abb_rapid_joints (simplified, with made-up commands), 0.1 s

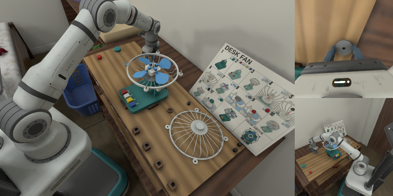R joints 0 57 67 0 56 -88, 744 -6 30, 0 0 -100, 100 -4 0, 54. Torso joints 475. Base. Camera 54 -438 674, 53 34 -78, 57 -82 3
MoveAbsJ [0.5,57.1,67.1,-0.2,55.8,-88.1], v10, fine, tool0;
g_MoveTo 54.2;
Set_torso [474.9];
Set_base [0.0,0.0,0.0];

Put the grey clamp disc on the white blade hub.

MoveAbsJ [0.4,54.4,67.0,-0.2,58.6,-88.1], v150, fine, tool0;
g_MoveTo 44.8;
Set_base [0.2,0.0,0.0];
